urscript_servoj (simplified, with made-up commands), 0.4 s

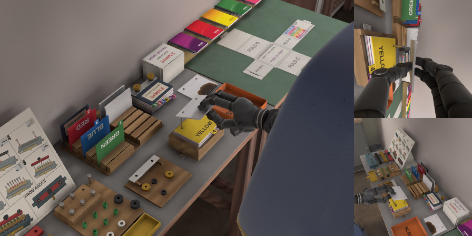R joints 26 55 -86 129 53 -33 28, 629 -141 961, 91 32 -26, 24 8 97, 0, tips 0 -11 176, 15 9 178, -15 10 178. Torso joints 845. Base. Camera -296 657 2028, 59 -44 -67, -59 -81 0
servoj([0.4471, 0.9561, -1.5045, 2.2574, 0.9204, -0.5824, 0.4952])
rq_move(255)
set_thumb([0.000, -0.011, 0.176])
set_index([0.015, 0.009, 0.178])
set_middle([-0.015, 0.010, 0.178])
set_torso([0.845])
set_base([0.000, 0.000, 0.0000])

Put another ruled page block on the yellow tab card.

servoj([0.4290, 0.9348, -1.4988, 2.2449, 0.9555, -0.5899, 0.4807])
set_thumb([0.000, 0.015, 0.161])
set_index([0.015, -0.012, 0.167])
set_middle([-0.015, -0.012, 0.167])
set_base([0.000, 0.000, 0.0001])
